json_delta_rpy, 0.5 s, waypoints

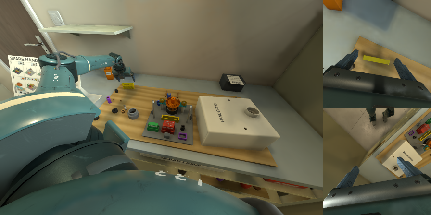R 392 -142 434, 0 0 -100, 0 100 0, 110. L 460 738 90, 37 34 -87, 67 -74 0, 103. Base. Head 42 43. Camera 91 55 486, 54 49 -68, 67 -74 0

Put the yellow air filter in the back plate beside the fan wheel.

{"left": {"position": {"x": 0.7, "y": -3.3, "z": -31.0}, "rotation": {"roll": 0.1, "pitch": 0.0, "yaw": 0.0}}, "base": {"forward": 0.0, "left": -0.2, "turn_left": 0.0}, "head": {"pan": -0.1, "tilt": 0.0}}
